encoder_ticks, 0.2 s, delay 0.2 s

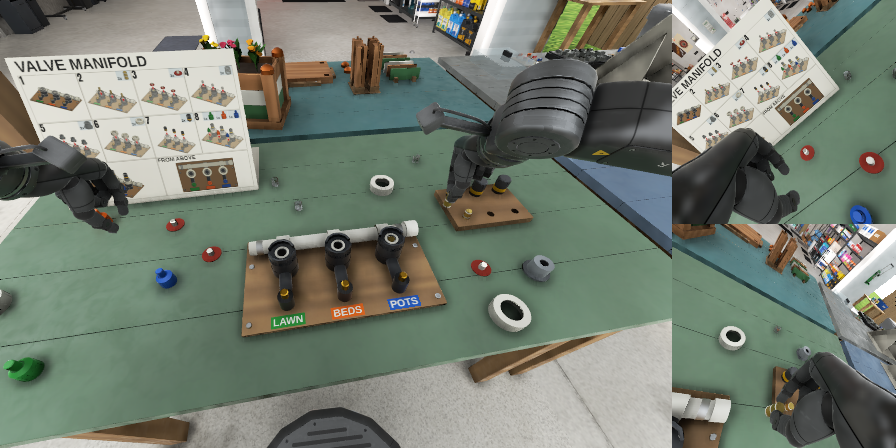R joints 129 59 -109 123 -109 83 -97, 475 -257 125, 0 -1 -100, 95 -31 0, 2, tips 15 33 124, 16 57 125, 7 44 64, -10 41 57, -22 41 52. L joints 104 75 -79 122 73 -78 48, 462 313 124, 0 0 -100, -100 0 0, 11, tips 15 -28 124, 15 -65 125, 6 -44 75, -10 -40 66, -21 -39 60. Torso joints 207. Base. Head -6 41. Camera 139 -8 440, 66 -7 -75, -10 -100 1
3516,2717,805,3449,807,2989,939,2,15,33,124,16,57,125,7,44,64,-10,41,57,-22,41,52,3231,2903,1144,3440,2881,1156,2597,11,15,-28,124,15,-65,125,6,-44,75,-10,-40,66,-21,-39,60,207,0,0,2048,1983,2517

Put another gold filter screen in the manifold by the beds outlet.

3512,2537,841,3485,850,3020,1109,0,16,42,121,17,48,122,7,45,63,-10,42,56,-21,41,51,3231,2903,1144,3440,2881,1157,2597,12,15,-27,124,15,-66,125,6,-43,75,-10,-40,65,-20,-39,60,207,0,0,2048,1983,2517
